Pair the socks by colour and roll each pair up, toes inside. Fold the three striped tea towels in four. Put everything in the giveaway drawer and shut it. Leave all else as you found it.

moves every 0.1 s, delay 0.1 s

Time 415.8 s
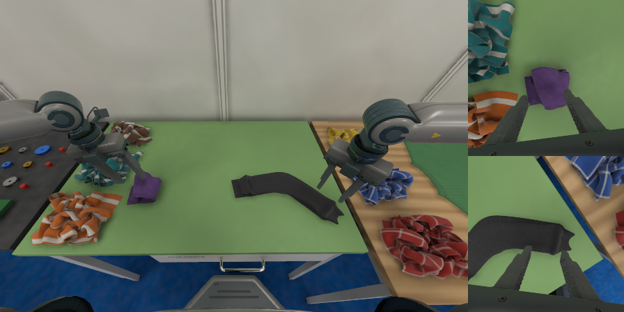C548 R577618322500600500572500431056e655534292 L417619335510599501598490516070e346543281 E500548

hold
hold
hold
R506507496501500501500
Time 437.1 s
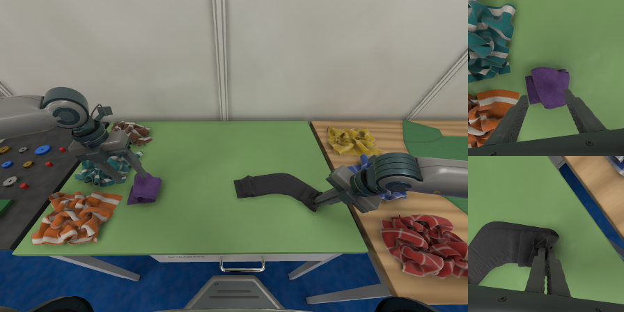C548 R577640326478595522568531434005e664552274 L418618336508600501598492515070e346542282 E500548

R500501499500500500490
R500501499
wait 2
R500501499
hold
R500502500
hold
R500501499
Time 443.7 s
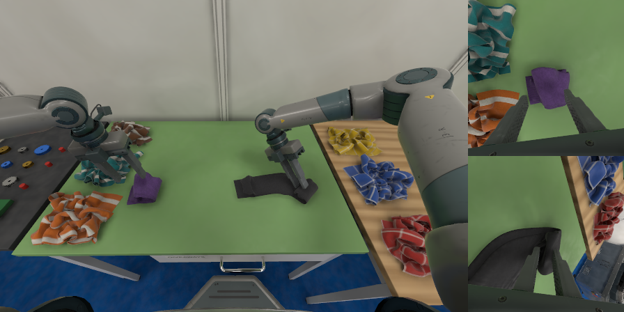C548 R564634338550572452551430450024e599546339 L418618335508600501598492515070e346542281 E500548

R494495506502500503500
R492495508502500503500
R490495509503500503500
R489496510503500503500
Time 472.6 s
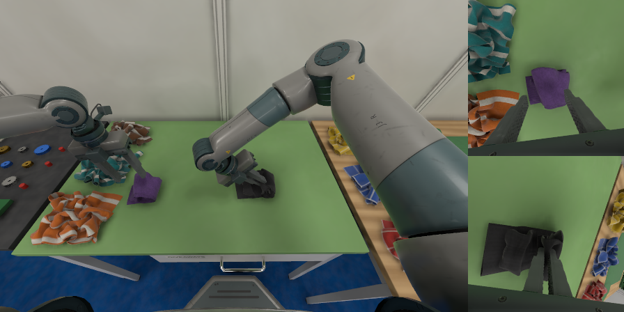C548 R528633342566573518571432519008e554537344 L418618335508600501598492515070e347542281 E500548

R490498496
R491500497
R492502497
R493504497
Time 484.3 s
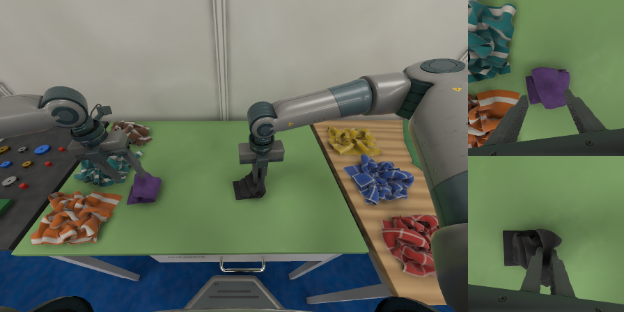C548 R524629342512599501599488505013e598540339 L418618335508600501598492515070e346542281 E500548

R486489498501497482500
R487494497501498482500
R487497497501498483500
R487500497501497484500
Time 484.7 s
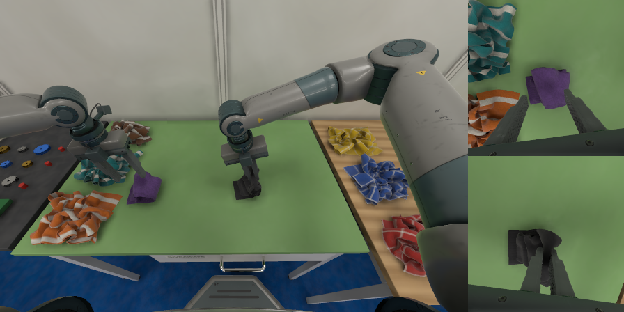C548 R519627341532595503595468508013e579535343 L418618335508600501598492515070e347542281 E500548

R488501498502497484500
R488501498502497484500
R489502498502497484500
R490502498502497485500
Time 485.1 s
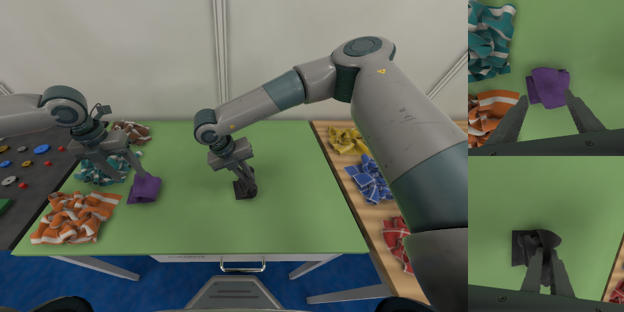C548 R516627341548588505587452510013e562535344 L418618335508600501598492515070e347542281 E500548

R490503498502498487500
R491504498501498490500
R491505498501498492500
R492506498501498494500
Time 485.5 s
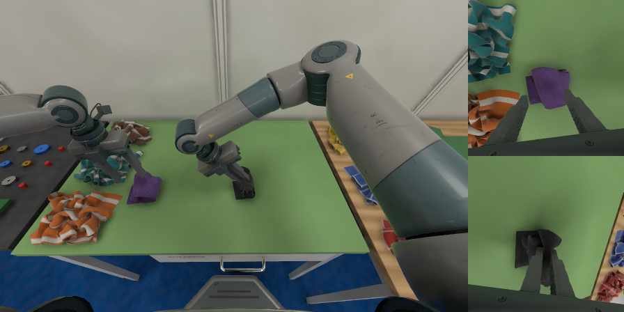C548 R512628340558581508580441511013e550537343 L418618335508600501598492515070e347542281 E500548

R492507498501498494500
R493507499501498494500
R493508499501498494500
R495508499501499494500
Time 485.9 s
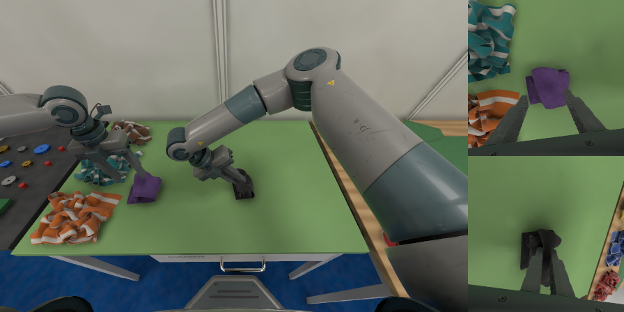C548 R510631340563577510576436512013e542540343 L418618335508600501598492515070e347542281 E500548

R497506498501499495500
hold
hold
R500500499500500500500
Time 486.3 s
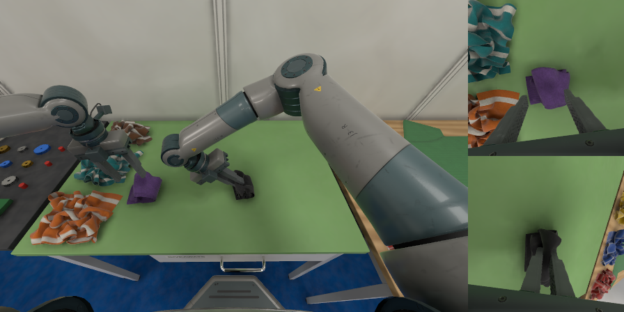C548 R509633340566574511573433512013e538542342 L418618335508600501598492515070e347542282 E500548

hold
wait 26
R498499499500500499500
R496499499500500498500
R495499498
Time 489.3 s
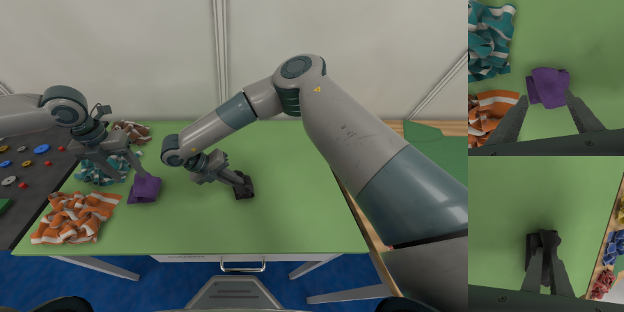C548 R508633340566574510573433512013e538542342 L418618335508600501598492515070e347542282 E500548

R497499498501500497500
R501499499501501498500
R506499500
R514499501500502499500
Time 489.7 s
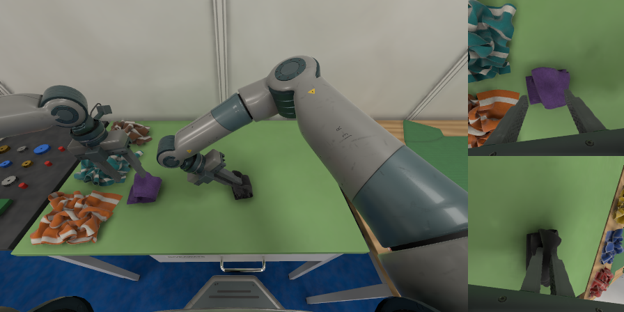C548 R507633340568572510571431511012e536543341 L418618335508600501598491515070e347542282 E500548

R521499501
R528499502500502500500
R533499502e522487504
R538499503500502500500e520479502
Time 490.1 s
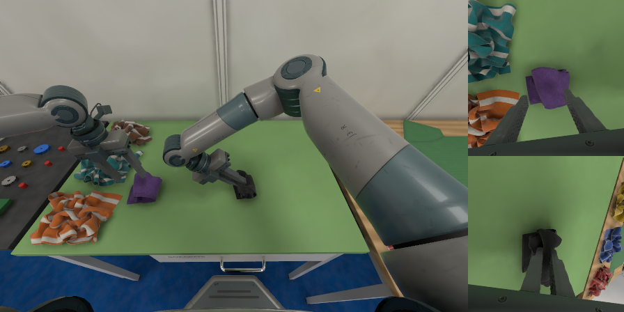C548 R512633340569572509571431510012e540542342 L418618335508600501598491515070e347542282 E500548

R541499503e524479502
R544499503500502500500e531487503
R545499504500502500500e535490503
R546499504500502500500
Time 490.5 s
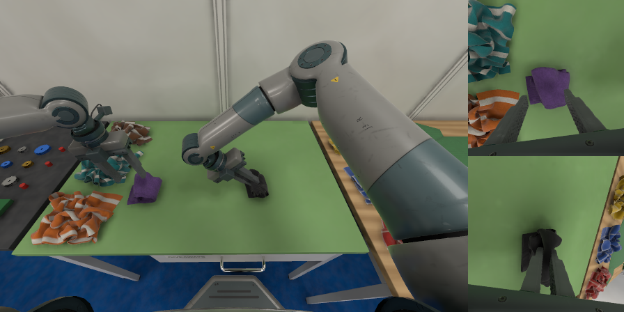C548 R526633342568573508572431509012e552536344 L418618335509600501598491515070e347542282 E500548

R546499504500502499500
R543499503500502499500
R541499503500502499500
R539499503500502499500
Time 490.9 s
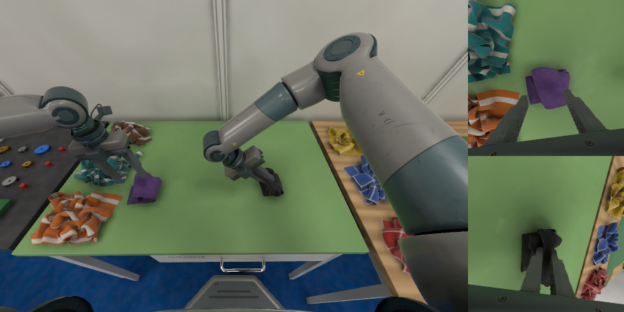C548 R538633343569572507572431507012e561534344 L418618335508600501598491515070e347542281 E500548

R537499503500502500500
R536499503500502500500e534503498
R535499502500502500500e534503497
R534499502e532502496
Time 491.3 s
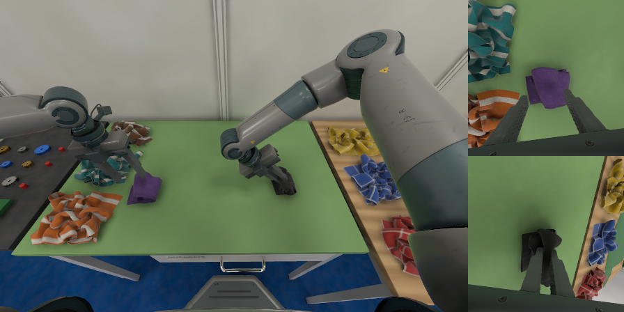C548 R551633345569572505572431506012e575533343 L418618335509600501598491515070e347542281 E500548

R534499502500502499500
R534499503
R534500503500502499500
R534500502500502500500
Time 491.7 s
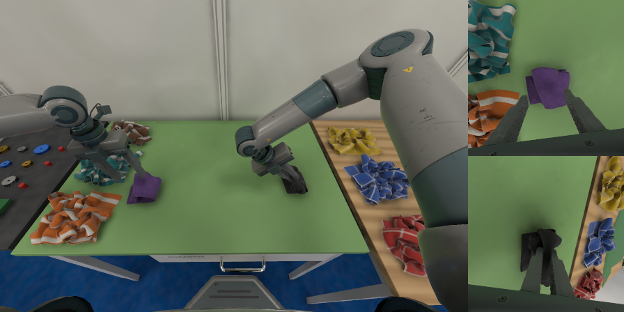C548 R562632346569572504572431504012e584532342 L418618335508600501598491515070e346542281 E500548

R534500502500502500500
R533500503501502500500
R533500503
R533500503500502499500
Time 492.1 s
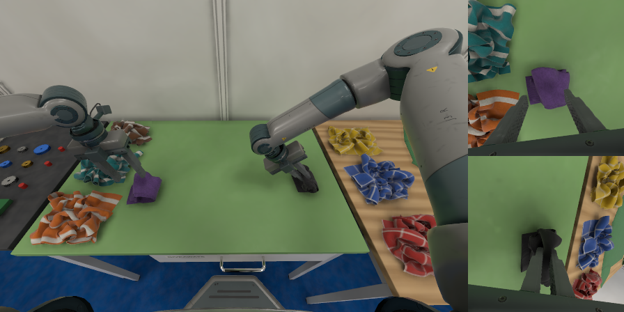C548 R572633347569572502572431503012e594531339 L418618335508600501598491515070e346542281 E500548

R531499502
R523499501
R514499500
hold
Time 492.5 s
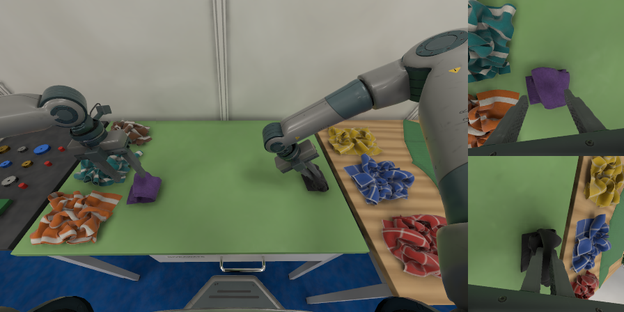C548 R581632348569572501572431502012e600531337 L418618335508600501598492515070e346542281 E500548

hold
hold
R501500499
R501500499501501500510
R504499499501501500507
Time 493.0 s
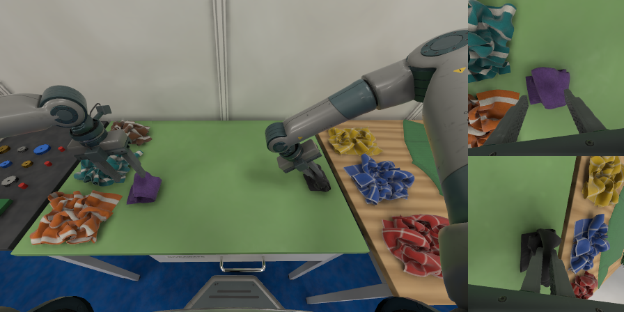C548 R582632348569572501572431502012e601531337 L418618335508600501598491515070e346542281 E500548

R506498499501501500512
R507496499
R506496499500500500508
R504495499
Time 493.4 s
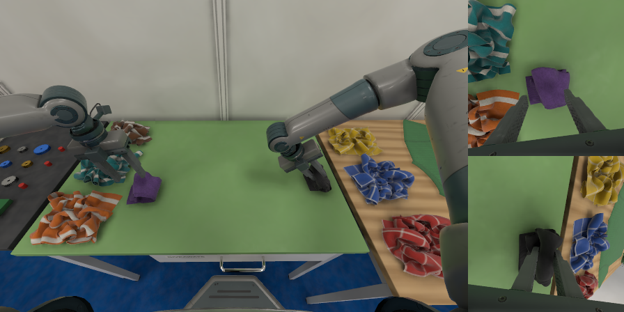C548 R583632348569572501572431501036e602530336 L418618335508600501598492515070e346542281 E500548

R502495499
R499495499501501501500
R496496499501501502500
R491496499500500504500
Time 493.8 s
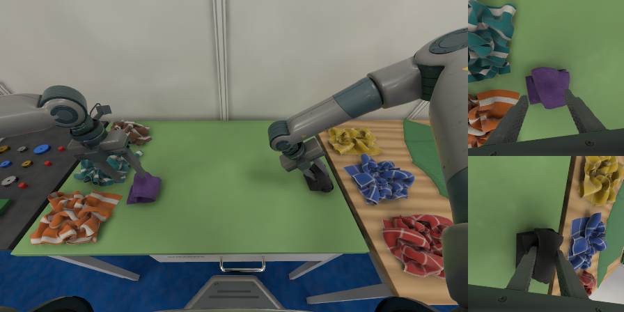C548 R583631348569572501572431500036e603529335 L418618335508600501598492515070e346542281 E500548

R488496499500500504500
R485496499500500504500
R484495499500500504500e493495502
R486495499500500504500
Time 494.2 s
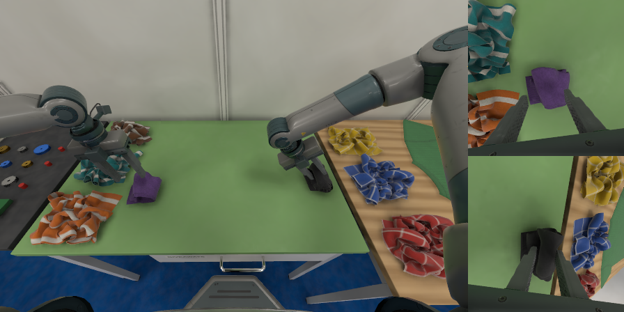C548 R579630348566575501575434500036e602528336 L418618335508600501598492515070e346542281 E500548

R489494499500500505511
R493494499500500510500
R496492499500500516512
R500490499500500520500
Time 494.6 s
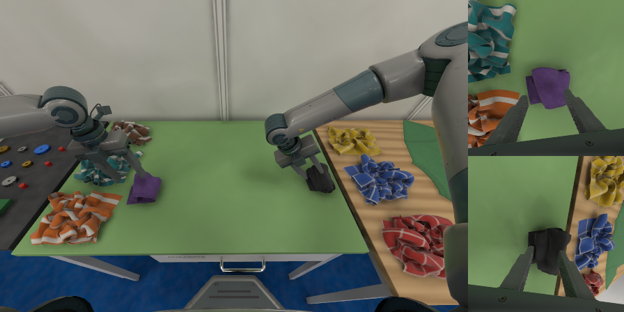C548 R576628348561580501580439500058e606526333 L418618335509600501598491515070e347542281 E500548

R503488499500500522511
R506485499500500523500
R508482499500500523511
R511479499500500523500
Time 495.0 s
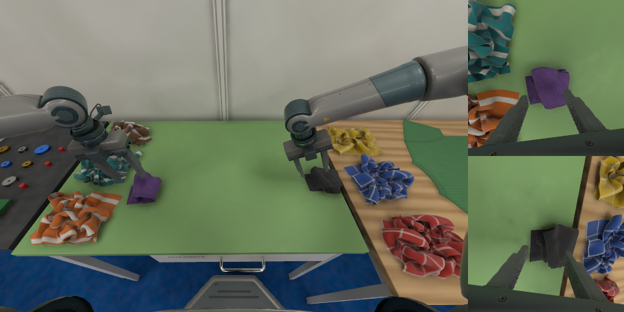C548 R576625348543590500590457501069e619524326 L418618335508600501598491515070e346542281 E500548

R513479499500500522500
R511484499501500516500
Re520499480
hold
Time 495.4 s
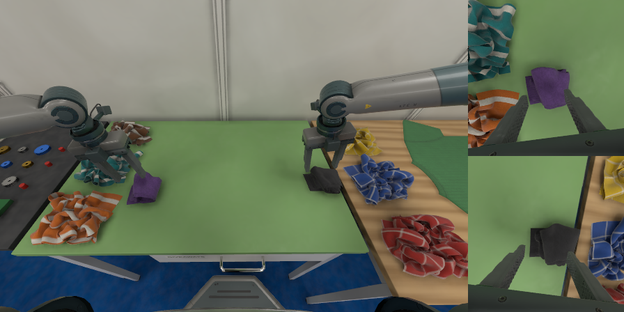C548 R579619348519598501598481501080e639525310 L418618335508600501598492515070e346542281 E500548

R500498500
hold
hold
hold
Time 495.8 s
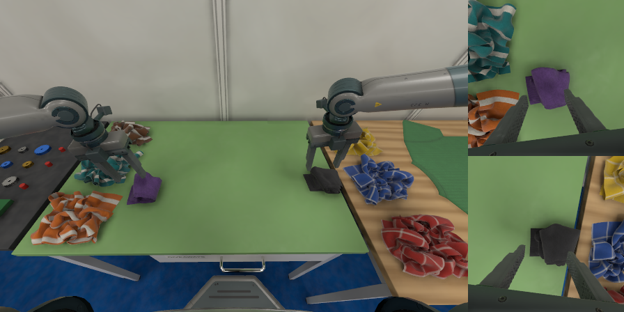C548 R580618348517598501598483501080e639524309 L418618335508600501598492515070e346542281 E500548

R487496496499499503505 L491491496500502501495
R473492494499499505510 L482484493500504502490
R461489493499498507500 L474477490500505503500
R456487492499498507505 L472476489500506504495
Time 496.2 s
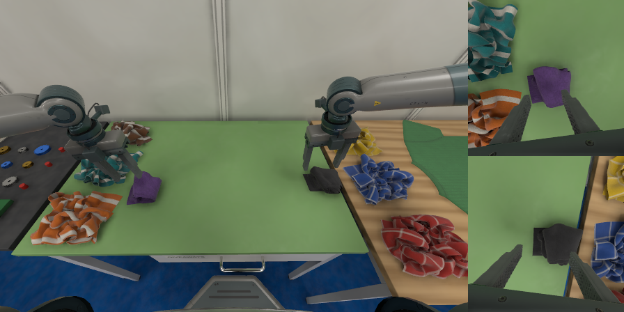C548 R575617347514599500599486501090e637524311 L414615334507600501599493513060e344542277 E500548

R454488492500498508500 L472476489500506504500
R453489493500498508505e481495516 L473478490500506504495
R453492493500498508500e480495516 L474480490499506504500
R453493494499498508500e477496518 L475483491500506504500
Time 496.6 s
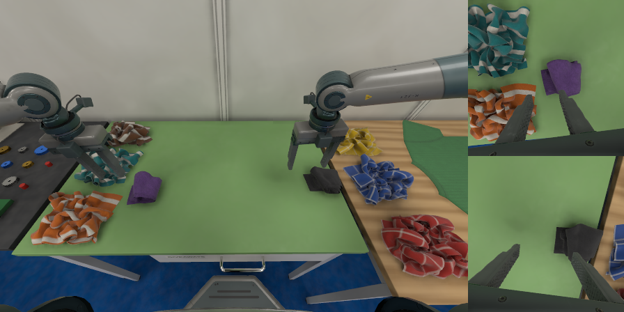C548 R560614345506600500600494504100e631522316 L406608331504600500600496506050e342541271 E500548

R452496494e473497521 L476486491
R452498495500499504504e467497524 L478488492500503502500
R451499495e461496526 L479489492
R451499495e458496526 L480490492
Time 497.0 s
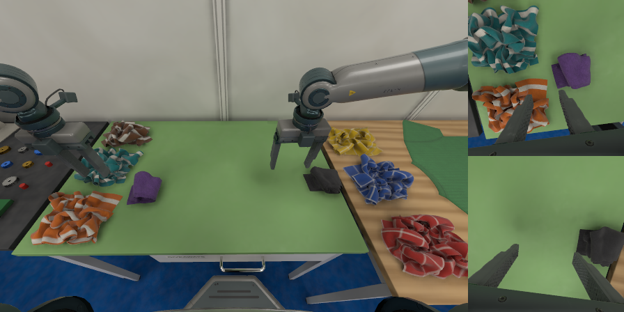C548 R545612344501600500600499505104e622520323 L398604329501600500600499502050e340542265 E500548

R450500495e455497526 L480491492
R449500495500499501505e453497525 L480491492
R449500495 L480491493500499501500
R449500495 L481491493
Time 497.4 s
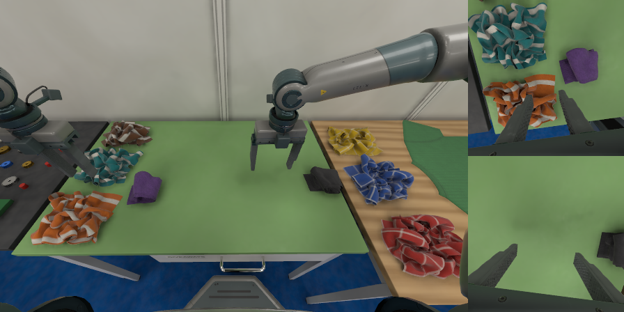C548 R529613342500600500600500506109e607519331 L391601326501600500600499501050e339543259 E500548

R448500495 L482492493
R447500496500500500504 L482492493
R447500496500499500500e446500516 L483493494
R447500496e446501514 L483493494
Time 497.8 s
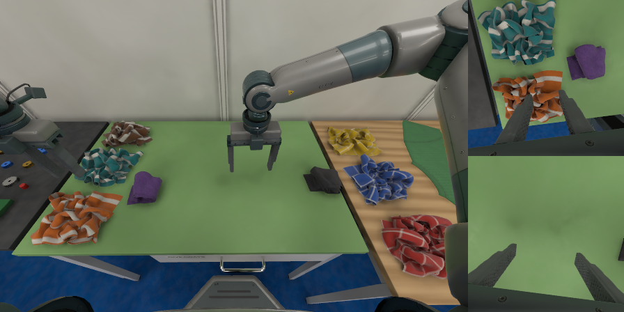C548 R512613341500600499600500506113e590519337 L385599325500600500600500502050e338545254 E500548

R446500496e446501511 L483493494
R446500496500499501504e447502509 L484493494
R447501496 L484493494
R447501496 L485494493
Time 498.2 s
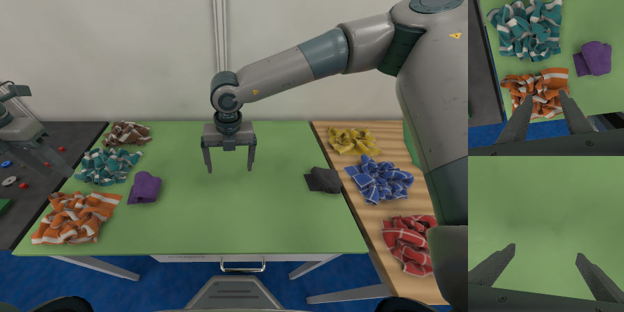C548 R495613340501600499600499507117e573519340 L380597323500600500600500502050e338546250 E500548

R447501496 L485494494
R447501496501500501505 L486495494
R448501496 L486496494
R448501496 L487496494
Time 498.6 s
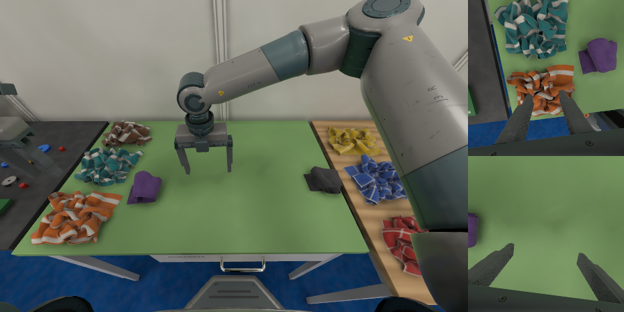C548 R480613339500600499600500507122e561520341 L376596321500600500600500502050e337547248 E500548

R449501496500499500500e448508496 L488496494
R449501496500499500504e449508494 L488497494
R450502496e450508492 L489497494
R450502496 L489498495
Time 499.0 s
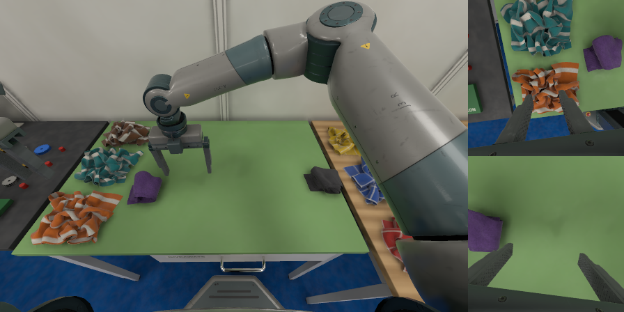C548 R461614338501600499600499508126e541523339 L371595320500600500600500502050e337549244 E500548

R449504495 L490498495
R447506495 L491499494
R445510495 L491499494
R444513495 L491499494
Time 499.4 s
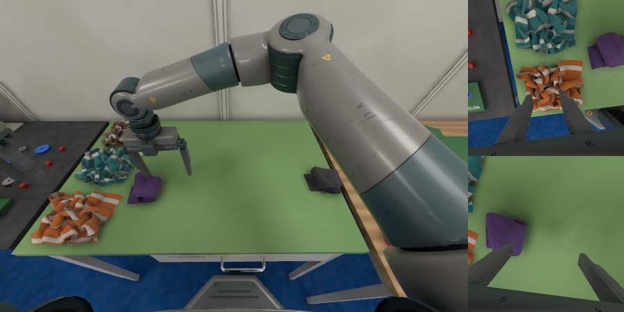C548 R445616337501600499600499508126e525528335 L367595318500600500600500502050e337550241 E500548

R452513495501499501500e457544488 L493498495
R465511495e472567495 L495498496
R481507497e487574501 L497498496
R493504500501501501500e496556500 L498499497
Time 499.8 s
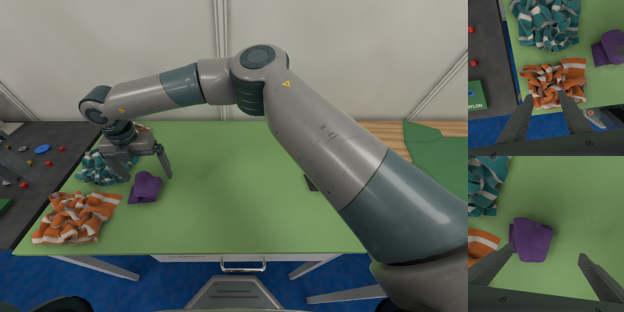C548 R430620336501600499600499510126e514545333 L365595317500600500600500502050e338550240 E500548

Re498529500
hold
hold
L500498499
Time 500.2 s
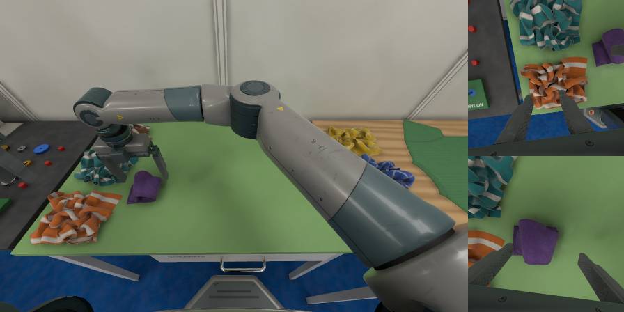C548 R429620336500600499600500509126e514551333 L364594316500600500600500502050e337550239 E500548

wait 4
L502498499
hold
hold
hold
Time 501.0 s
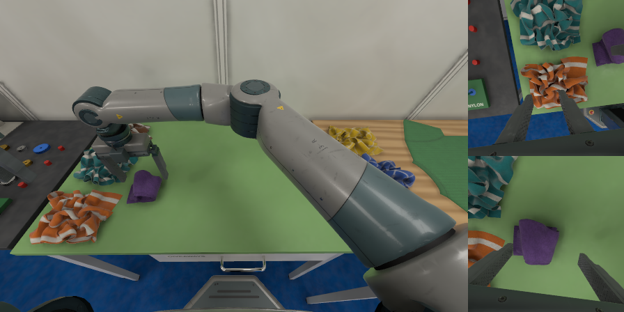C548 R429620336500600500600500509126e514550333 L364593317500600500600500502050e337550240 E500548

hold
R502499499 L502499499
R503499499 L504499499 B500502500
R505499499 L505499499 B500504500
R506499499 L507499499 B500505500
R508499499 L508499499 B500506500
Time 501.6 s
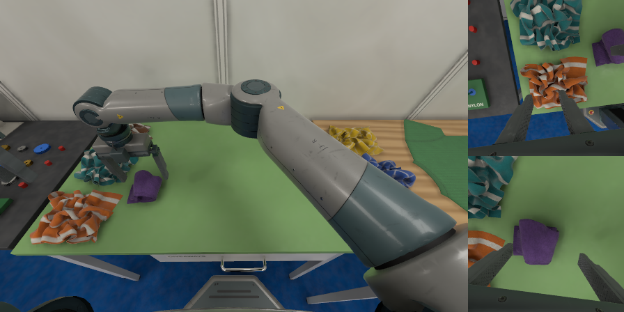C548 R429620336500600500600500509126e514550333 L365593317500600500600500502050e337550240 E500548

R511499499 L511498499 B500508500
R513499499 L513498499 B500510500
R514499499 L514499499 B500511500
R516499499 L516499499 B500512500
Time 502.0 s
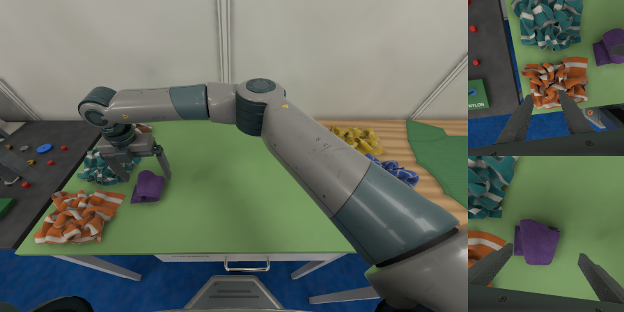C548 R432620336500600500600500509126e517550335 L367593317500600500600500502050e337550241 E500548

R518499499 L518499499 B500513500
R519499499 L519499499 B500513500
R520499499 L520499499 B500514500
R521499499 L521499499 B500515500
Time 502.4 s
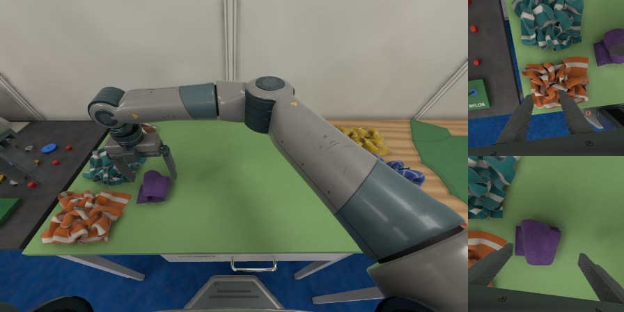C548 R438620336500600500600500509126e523550338 L373593317500600500600500502050e337548244 E500548

R522499499 L522498499 B500516500
R523499499 L523499499 B500517500
R523499499 L524498499 B500517500
R524499499 L524499499 B500517500
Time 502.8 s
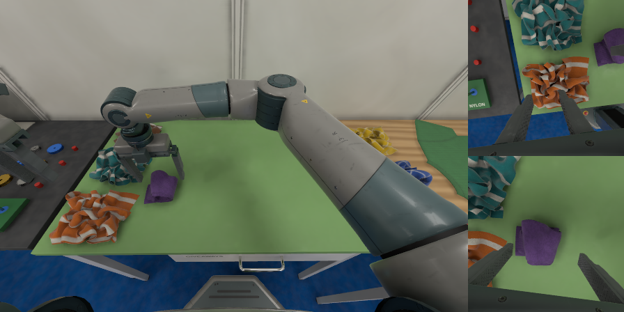C548 R444620336500600500600500509126e530550340 L380593317500600500600500502050e337547247 E500548

R524499499e520504506 L524499499 B500516500
R524498499e520504505 L523499499 B500516499
R523499499 L523499499 B500516500
R522499498 L522498499 B500516500
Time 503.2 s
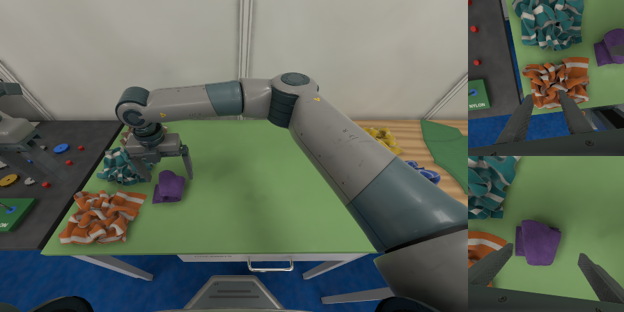C548 R452619336500600500600500509126e537551342 L387593317500600500600500502050e337545251 E500548

R521499498 L521499499 B500515500
R520499499 L520499499 B500515500
R520499499 L520499499 B500514500
R518499499 L518499499 B500512500
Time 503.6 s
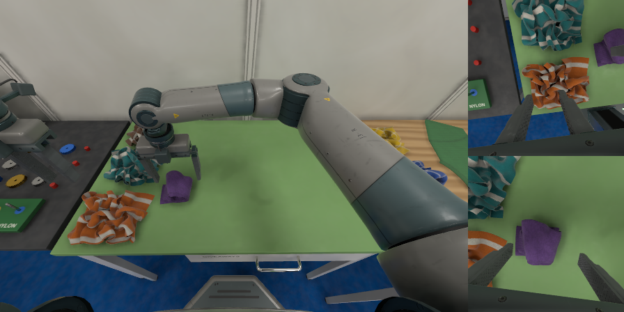C548 R458620336500600500600500509126e543551343 L394594317500600500600500502050e338544256 E500548

R517499499 L517499498 B500511500
R516499499 L516498498 B500510500
R514499499 L514498499 B500509500
R511499499 L511499499 B500507500
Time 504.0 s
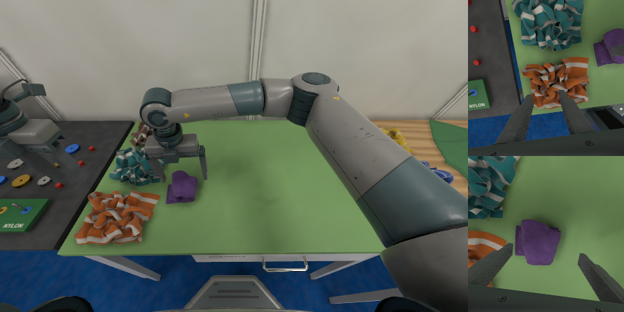C548 R463620336500600500600500509126e548551344 L398594317500600500600500502050e339543259 E500548

R509499499 L510499499 B500505500
R507499499 L508499499 B500504500
R506499499
L503499499
